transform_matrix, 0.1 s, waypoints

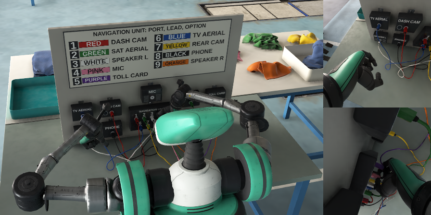R 656 -47 130, 34 76 -56, -5 -58 -82, 0, tips 14 37 105, 18 58 108, 6 46 63, -10 43 56, -22 41 51. L 458 246 191, 6 -48 -88, -78 -57 26, 12, tips 17 -28 106, 18 -66 108, 6 -44 74, -10 -40 66, -21 -39 59. Base. Camera -833 367 1272, 79 -23 -57, -25 -97 3
right matrix: 0.940 -0.055 0.336 0.656 -0.304 -0.576 0.759 -0.047 0.152 -0.816 -0.558 0.130; gripper: 0.000; thumb: 0.014 0.037 0.105; index: 0.018 0.058 0.108; middle: 0.006 0.046 0.063; ring: -0.010 0.043 0.056; little: -0.022 0.041 0.051
left matrix: 0.618 -0.784 0.057 0.458 -0.674 -0.565 -0.476 0.246 0.406 0.255 -0.878 0.191; gripper: 0.012; thumb: 0.017 -0.028 0.106; index: 0.018 -0.066 0.108; middle: 0.006 -0.044 0.074; ring: -0.010 -0.040 0.066; little: -0.021 -0.039 0.059
base: 0.000 0.000 0.000

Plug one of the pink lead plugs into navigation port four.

right matrix: 0.939 -0.045 0.340 0.667 -0.302 -0.576 0.759 -0.045 0.162 -0.816 -0.555 0.132; thumb: 0.020 0.056 0.094; index: 0.023 0.037 0.094; middle: 0.006 0.045 0.063; little: -0.022 0.042 0.051
left matrix: 0.625 -0.779 0.053 0.459 -0.673 -0.571 -0.471 0.247 0.397 0.259 -0.881 0.190; gripper: 0.011; thumb: 0.017 -0.029 0.106; index: 0.017 -0.066 0.107; ring: -0.010 -0.040 0.065; little: -0.021 -0.039 0.060
base: -0.001 0.000 0.000
